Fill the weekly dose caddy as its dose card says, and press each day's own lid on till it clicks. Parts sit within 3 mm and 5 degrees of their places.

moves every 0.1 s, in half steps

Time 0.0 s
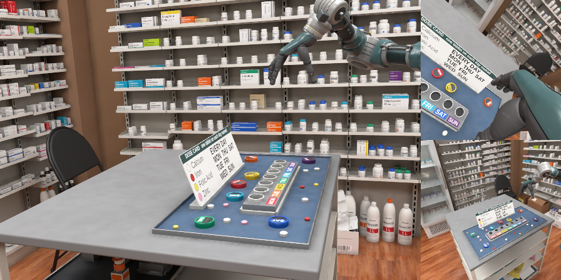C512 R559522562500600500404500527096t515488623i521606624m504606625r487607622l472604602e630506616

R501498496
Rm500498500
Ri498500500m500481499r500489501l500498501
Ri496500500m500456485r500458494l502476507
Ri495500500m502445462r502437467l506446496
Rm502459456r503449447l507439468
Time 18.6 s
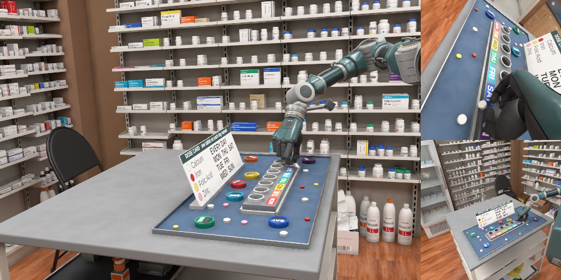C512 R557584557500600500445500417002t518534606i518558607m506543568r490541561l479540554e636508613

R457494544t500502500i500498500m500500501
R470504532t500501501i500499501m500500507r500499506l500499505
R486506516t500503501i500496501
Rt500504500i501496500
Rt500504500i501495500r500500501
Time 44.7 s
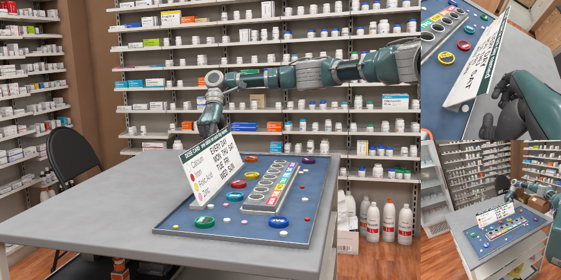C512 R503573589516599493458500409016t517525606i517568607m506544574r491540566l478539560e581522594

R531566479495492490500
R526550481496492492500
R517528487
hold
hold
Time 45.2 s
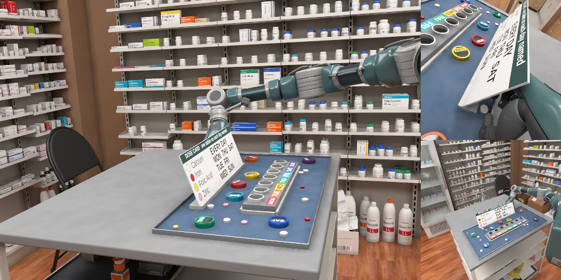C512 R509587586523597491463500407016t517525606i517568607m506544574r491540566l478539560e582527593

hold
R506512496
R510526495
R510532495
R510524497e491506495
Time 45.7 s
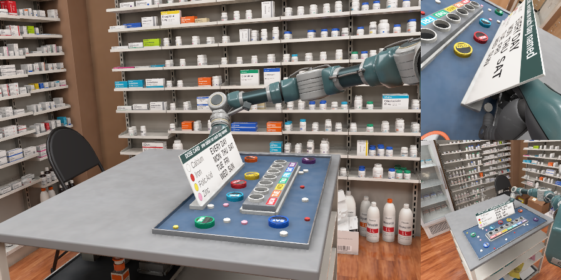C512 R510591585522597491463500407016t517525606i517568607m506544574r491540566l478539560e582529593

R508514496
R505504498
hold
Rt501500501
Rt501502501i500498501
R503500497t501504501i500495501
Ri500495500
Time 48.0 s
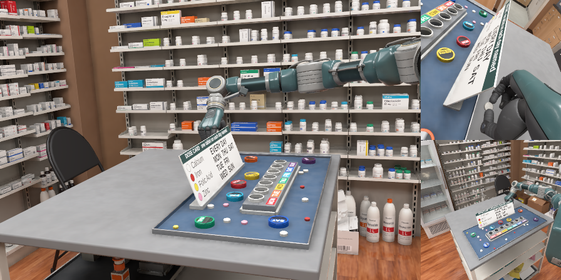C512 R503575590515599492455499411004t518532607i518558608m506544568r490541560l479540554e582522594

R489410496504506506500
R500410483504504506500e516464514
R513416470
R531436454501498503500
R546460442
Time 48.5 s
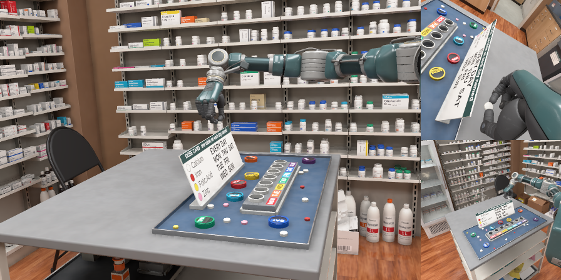C512 R502556587511599494452500412004t518532607i518558608m506544568r490541560l478540554e587514599

R557488435500496500500
R560508432499496497500
R560526432497496497500t499502498r500501500
R555534435497496497500
R552542436497496497500i501496498m500500499r500501499l500500499
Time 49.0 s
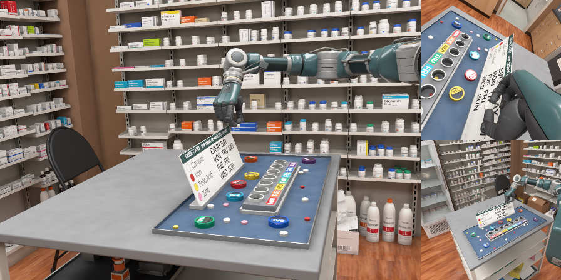C512 R518557569512599494455500411004t518532607i518558608m506544568r490541560l478540554e601515606

R548546436498496495500t500503498m500501498r500501498
R545550438498498495500t500501499i501496498
R543552437496498494500i500497498m501500500r500501500
R543552439496498494500t499501499m500499501r500500501l501500501
R542554441496496494500m500499502
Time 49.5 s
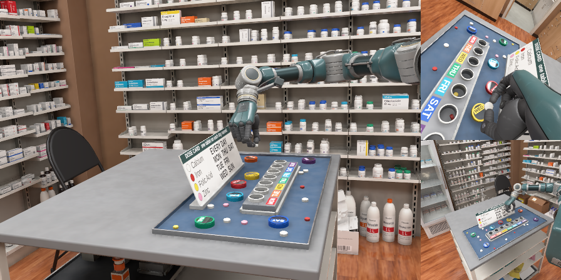C512 R530570553517598492458500409004t518532607i518558608m507544566r490542559l478540554e606517608

R540554440498496495500r500499501e500504500
R540550442498498495500
R532540452498498495500
R528532463
R516518480
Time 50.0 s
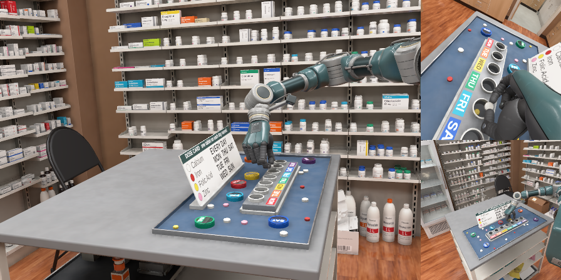C512 R539582540522597491460500408004t517532607i518558608m506543568r490541560l479540554e605519608

R507506492
hold
hold
R503502499t500500499i500498499
R504506499t500499500i500499500
Ri500501500
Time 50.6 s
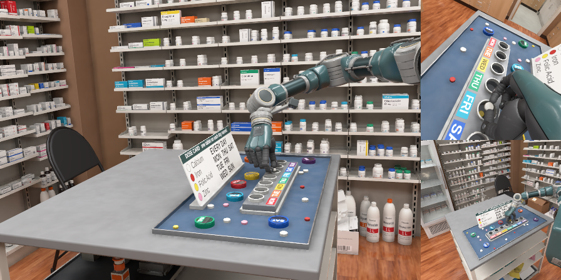C512 R540584540522597490460500408005t517531606i518558608m506543568r490541560l479540554e605519608

R505496498t500498500i500502500
R512486489501498503500t500498500i500503500
R523480476502494507500t500495501i499507500m500500502r500500502l500500502
R542486460508486520500t500498500m500500504l500499502
R557496446513476534500m500500505l500499504
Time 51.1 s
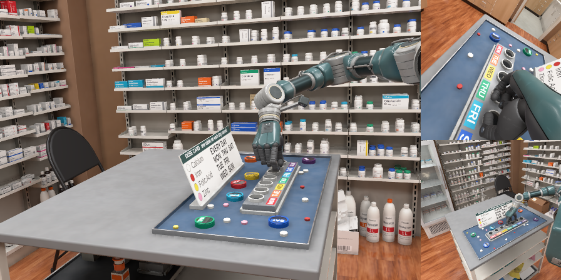C512 R546581535513599495466500406012t517527607i517565608m506543571r490541562l479540556e608518609

R566506439514472543500r500500502
R564512438513472543500m500500502r500500502
R551518450508480531500m500500501r500500502l500500501
R533524467503490516500r500500502
R516518484501496504500m500500501
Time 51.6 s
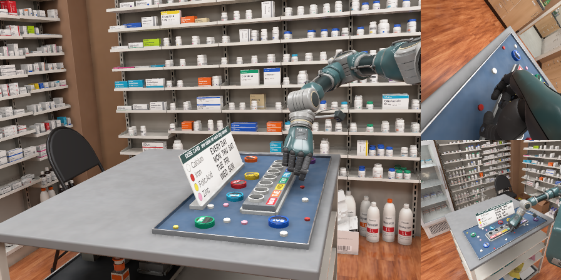C512 R557585524487599502483500402012t517528606i517566608m506543574r490541564l478539559e612517610

Rr500499501
Rr500499501
R503498497
R503500497
R501514498
R500530500
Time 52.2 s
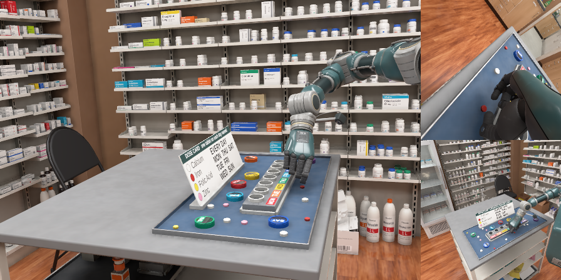C512 R557588523487599502483500401012t517528606i517566608m506543574r490540566l478539559e612518610

R500534500
R499526497
R501514498
hold
hold
R502502501t500505500i500496501
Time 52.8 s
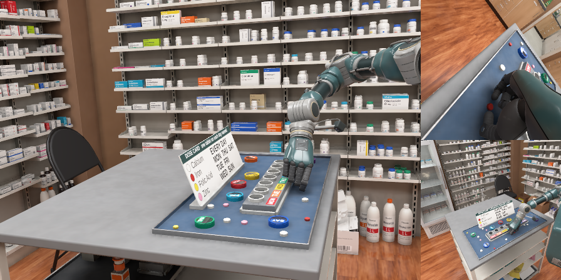C512 R557592523487599502483499401012t517528606i518566607m507543574r490540566l478539559e610519610

R502500501
hold
R502500501i500495500
Rt500501500
Rt500502500i500495500
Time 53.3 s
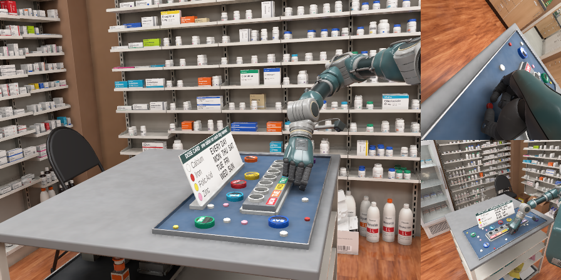C512 R557592523487599502483500401004t517533606i518560608m507543574r490540566l478539559e610519610

R503500499t500502500i500495500
Rt500503500
Rt501500500i500499500
Rt501501499i501498499m500500499r500500499
R503500499t501502498i501497498m500500497r500500497l501500497
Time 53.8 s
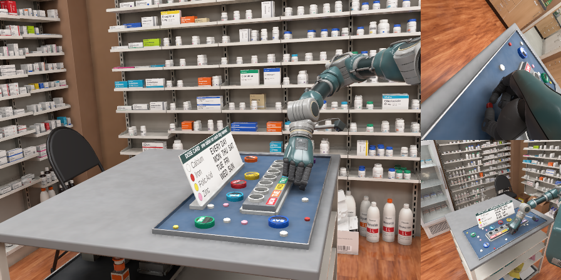C512 R557592523487599502483500401001t518534607i518558608m507543574r490540566l478539559e611519610

R496488501
R487474502t500503498i500496498m500500497r500500497
R466464507499504502500t500503499m500500497r500500497l501501498
R445462512500508500500m500500497l500501498
R429464520502508501500m500500497r500500497l500500498
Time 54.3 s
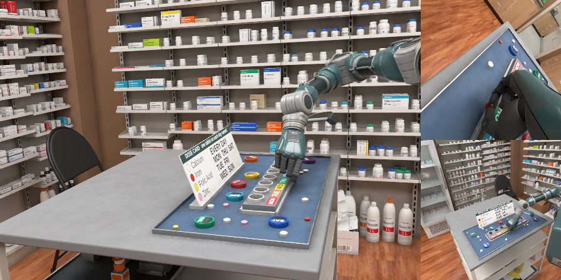C512 R550586525487599502481500402000t518535606i519557607m507543569r490540561l479540555e609519609

R425470520502508501500m500500497l500500498e471496492
R437486516500506500500t500504498m500500497r500501498l500501498
R454500509
R477506505m500501498
Rr499501499
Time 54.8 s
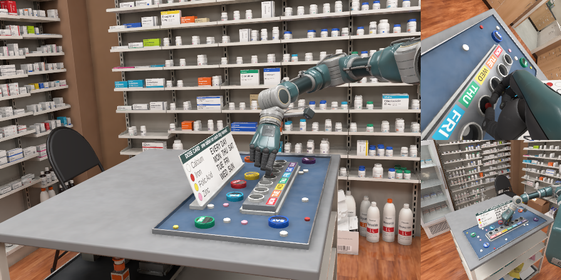C512 R535583529487599503477500403000t517535606i519557607m507544565r490541559l479541553e603519607

hold
hold
hold
R504504499t500503499i500497499
R504506499t500501500i500499500
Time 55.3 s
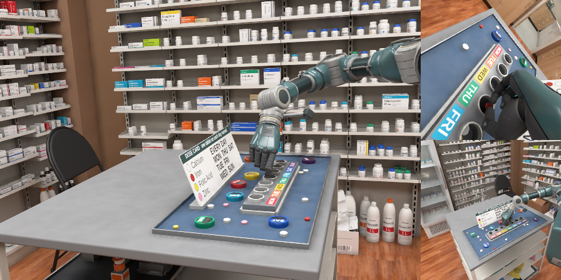C512 R535583529487599503477500403001t517535606i519557607m507544564r490542558l478541552e603519607

Rt500499500i500501500
R503496497t500498500i500502500
R509488486t500497500i500503500
R519480471500502500500t500494500i499507500m500499504r500500502l500499502
R531484447499502497500t500492500i499509500m500500506l501498503
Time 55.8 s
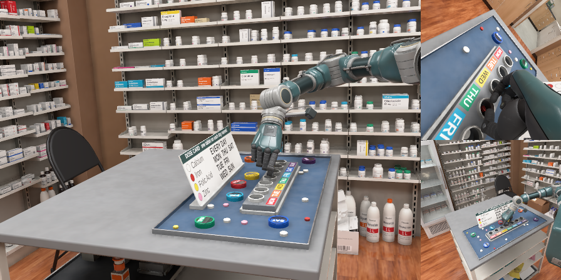C512 R537582527487599503476500403006t517532606i518560607m507544565r490542558l478541553e603519607

R540492429498502493500t500494500i499508500m500500506r500499506l501497503
R544502416498504489500m500500505l501498503
R546508410496504486500m500500504r500499505l500500502
R546512412496504486500r500500502l500500502
R541514421496502488500r500500502e454516473
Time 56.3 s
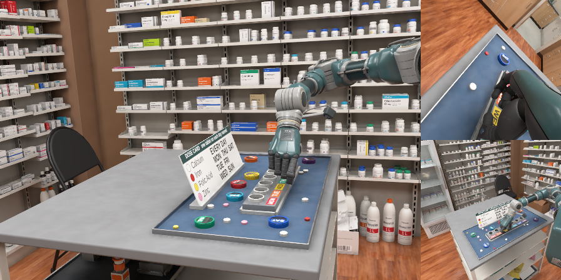C512 R548582509496600501474500403015t517526606i517568608m507544573r490540565l479538557e593524602

R532518439l500500502
R523520459
R514516477
Rl501501501
hold
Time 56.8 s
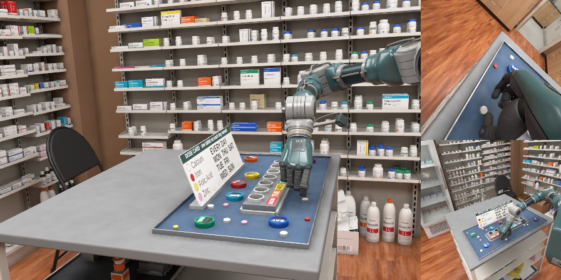C512 R554586497500600500473500404015t517526606i517568608m507544574r490540566l479539560e587527597

R503498499
R503500499
R504514501500502500500
R503528503
R503532503
R502526501
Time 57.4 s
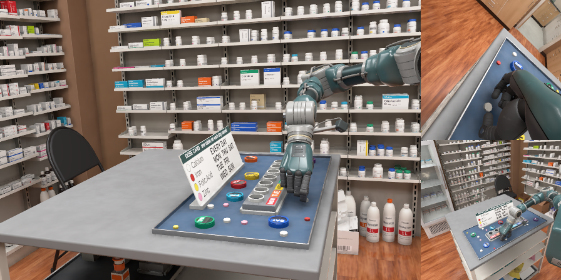C512 R554590498500600500473500404015t517526606i517568608m507544574r490540566l479539560e588528598

R503516499
hold
hold
Rt500505500i500496501
R503500499
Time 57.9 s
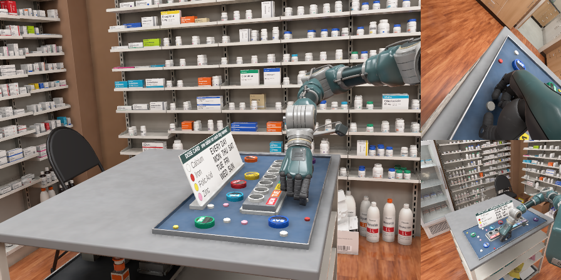C512 R554592498500600499473499404013t517528606i517567607m507544574r490540566l479539560e588529597

hold
Ri500496500
Rt500501500i500496500
Rt500502500i500496500
Rt500502500i500496500
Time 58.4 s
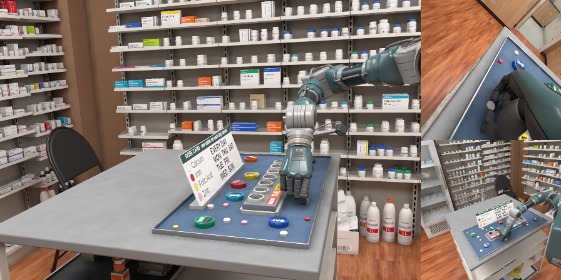C512 R554592498500600499473499404006t517532606i518562607m507544574r490540566l479539560e588529597

Rt500503500i500496500
Rt500503500i500496500
Rt500500499i500499499l500500499
R504500501t501502498i501497498m500500497r500500497l500500497
R499490508
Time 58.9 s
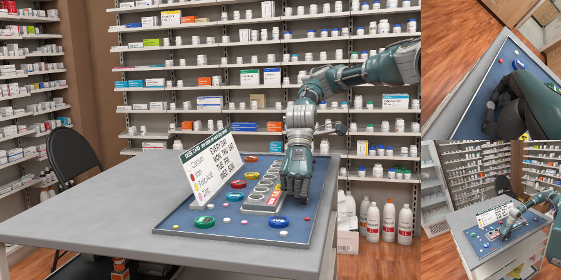C512 R554592498500600500473500404004t517533606i518560607m507544572r490540565l479539558e588529597

R492478516t501503499m500500497r500500497l501500497
R478468533m500500497r500500497l501501498
R467468552500502500500t500503499i500497499m500500497l501501498
R456468571500504500500m500500497r500500497l500500498
R452472583500506500500t500502499i500498500m500500497l500500498
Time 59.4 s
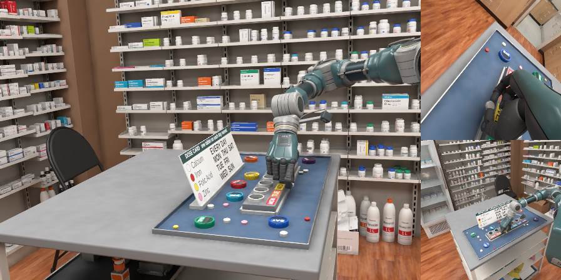C512 R546585511500600500471500404004t518533606i518560607m507544567r490540560l479540555e594524602

R452476583500506500500r500501498l500501499
R456482576m499500500
R465494558500502500500m500500501r500501500l500500501
R475504540m500500502
R489506519i500498499r500500501
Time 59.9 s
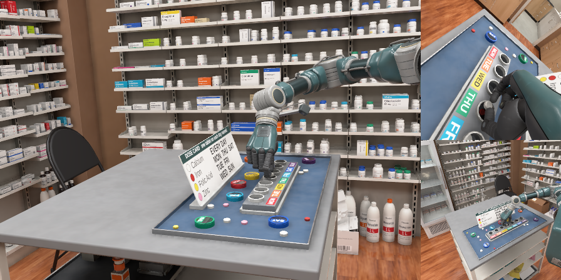C512 R535583527500600499468499405003t518534606i518560607m507544567r490541560l478540555e600521606

R498502506
R503500499t500501500
hold
R501500498
R499504497t500501500i500499500
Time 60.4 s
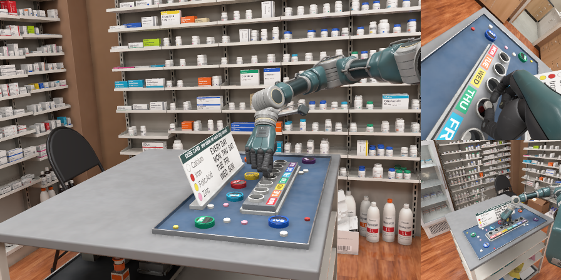C512 R535583528500600500468500405003t518534606i518559607m507544568r490541560l478540555e600521606

R499508497t500500499i500501500
R501504498t500499500i500502500
R499496496t500497500i500503500
R491486484t500493500i499507500m500500502r500500502l500500502
R476482470501502503500t500493500i499507500m500499504r500499503l501499503e472498488
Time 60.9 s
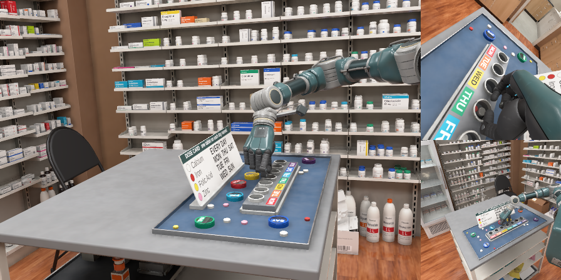C512 R534583527500600499468499405008t518531606i518563607m507544568r490541561l478540555e599521605

R457488453506500513500m500499505e455502478
R443496440510500525500m500500504r500499503l500499502e445506470
R434502428515500537500l500500502
R430504427518500546500r500500502
R431508425519500553500
